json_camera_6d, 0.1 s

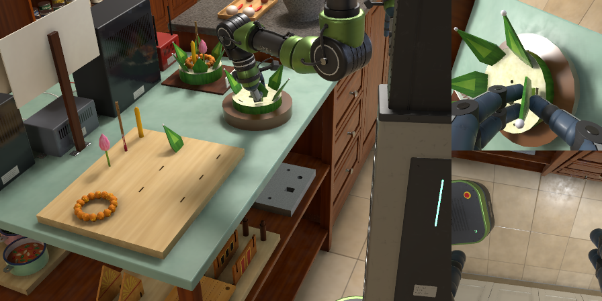R 490 -323 1726, 7 84 54, 20 -55 81, 126, tips 0 -75 146, 12 74 147, -12 74 147. L 95 -172 1674, 29 31 91, 9 93 -35, 3, tips 0 10 145, 12 -10 146, -12 -10 147. Base. Camera 896, -7 -83 -55
{"right": {"position": [0.490, -0.323, 1.726], "rotation": [-0.977, -0.049, 0.209, 0.201, -0.546, 0.813], "gripper": 0.126, "thumb": [0.000, -0.075, 0.146], "index": [0.012, 0.074, 0.147], "middle": [-0.012, 0.074, 0.147]}, "left": {"position": [0.095, -0.172, 1.674], "rotation": [0.952, -0.182, -0.245, 0.090, 0.934, -0.345], "gripper": 0.003, "thumb": [0.000, 0.010, 0.145], "index": [0.012, -0.010, 0.146], "middle": [-0.012, -0.010, 0.147]}, "base": [0.000, 0.000, 0.000]}

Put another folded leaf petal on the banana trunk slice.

{"right": {"position": [0.490, -0.323, 1.726], "rotation": [-0.977, -0.050, 0.208, 0.201, -0.547, 0.813], "gripper": 0.126, "thumb": [0.000, -0.075, 0.146], "index": [0.012, 0.074, 0.147], "middle": [-0.012, 0.074, 0.147]}, "left": {"position": [0.095, -0.168, 1.678], "rotation": [0.953, -0.187, -0.239, 0.097, 0.933, -0.346], "gripper": 0.000, "thumb": [0.000, -0.002, 0.139], "index": [0.012, 0.000, 0.141], "middle": [-0.012, 0.002, 0.142]}, "base": [0.000, 0.000, 0.000]}
